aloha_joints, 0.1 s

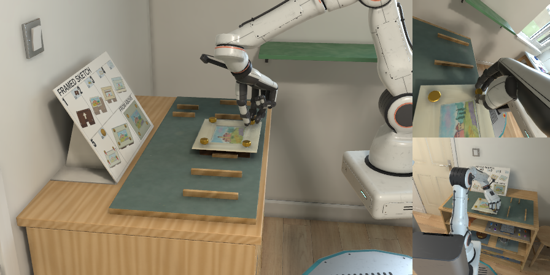R joints 10 14 106 -61 102 104, 467 -198 72, 0 0 -100, -73 -69 0, 15, tips 19 48 176, 34 84 178, 9 86 178, -14 57 93, -30 56 84. Torso joints 380. Base. Camera 709 1332 664, -6 -92 -39, -100 7 -1
[0.181, 0.237, 1.858, -1.066, 1.780, 1.814, 0.11, 0.019, 0.048, 0.176, 0.034, 0.084, 0.178, 0.009, 0.086, 0.178, -0.014, 0.057, 0.093, -0.030, 0.056, 0.084, 0.380, 0.000, 0.000, 0.000]

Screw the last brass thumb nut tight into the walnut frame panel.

[0.204, 0.288, 1.794, -1.047, 1.876, 1.872, 0.00, 0.024, 0.073, 0.168, 0.032, 0.074, 0.174, 0.009, 0.076, 0.174, -0.014, 0.057, 0.090, -0.029, 0.056, 0.081, 0.380, 0.000, 0.000, 0.000]
